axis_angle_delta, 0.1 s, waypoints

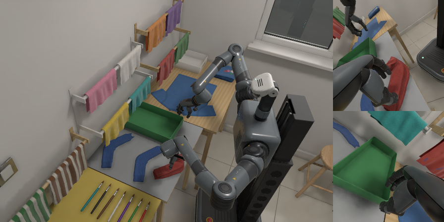R 421 -230 142, -1 0 -100, 89 -46 -1, 40, tips 17 19 124, 26 75 125, 6 75 125, -15 75 121. L 456 130 111, 3 13 -99, 15 98 13, 49, tips 16 -14 123, 27 -79 124, 6 -80 125, -16 -80 121. Base. Camera 465 1039 1346, 4 -73 -68, -99 -12 7

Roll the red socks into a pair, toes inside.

right position: 0.0 -0.5 0.0; rotation: -0.39 -0.08 0.92 0.2; gripper: 3.9; thumb: 0.0 0.0 0.0; index: 0.0 0.0 0.0; middle: 0.0 0.1 0.0; ring: 0.0 0.0 0.0
left position: -1.3 -6.2 -2.0; rotation: -0.60 -0.73 -0.33 0.2; gripper: 5.0; thumb: 0.0 0.1 0.0; index: 0.0 -0.1 0.0; middle: 0.0 -0.1 0.0; ring: 0.0 0.0 0.0
base: 0.0 0.0 0.0
